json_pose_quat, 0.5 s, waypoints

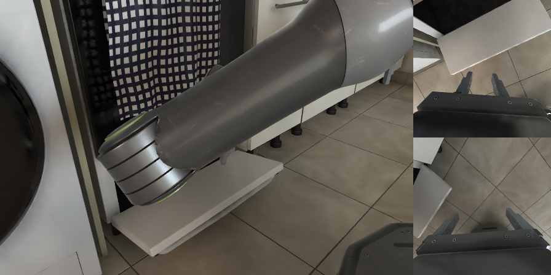R 598 35 464, 0 0 -100, 0 -100 0, 110. L 345 466 355, 23 13 -97, 27 -96 -6, 44. Camera -303 452 768, 88 4 -48, 3 -100 -2
{"right": {"position": [0.598, 0.035, 0.464], "rotation": [0.001, 1.000, 0.000, -0.001], "gripper": 0.110}, "left": {"position": [0.345, 0.466, 0.355], "rotation": [0.049, -0.983, -0.129, -0.123], "gripper": 0.044}}

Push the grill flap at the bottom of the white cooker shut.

{"right": {"position": [0.598, 0.036, 0.464], "rotation": [0.000, 1.000, 0.000, 0.000]}, "left": {"position": [0.356, 0.440, 0.176], "rotation": [0.127, -0.889, -0.317, -0.303], "gripper": 0.000}}
